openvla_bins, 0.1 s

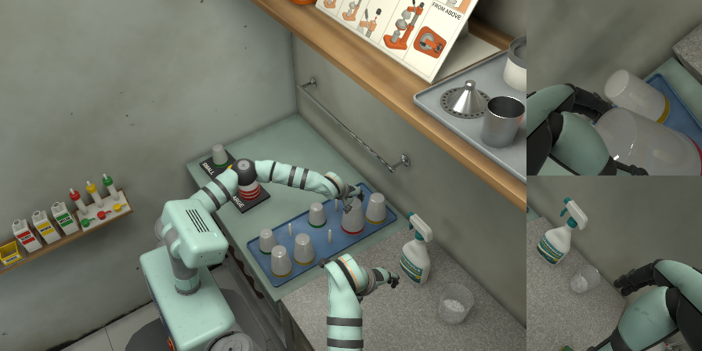R 264 277 1137, 11 68 72, 87 -42 26, 81, tips 13 -10 103, 18 89 104, 3 90 105. L 321 108 1708, 12 68 72, -75 54 -38, 57, tips 13 -5 104, 18 -74 106, 3 -74 105. Base. Camera 1478, -12 -68 -72

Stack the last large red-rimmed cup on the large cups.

128 128 128 128 128 128 255 128 128 128 128 128 128 128 128 128 122 116 119 128 127 127 132 128 128 128 128 128 128 128 128 128 128 128 128
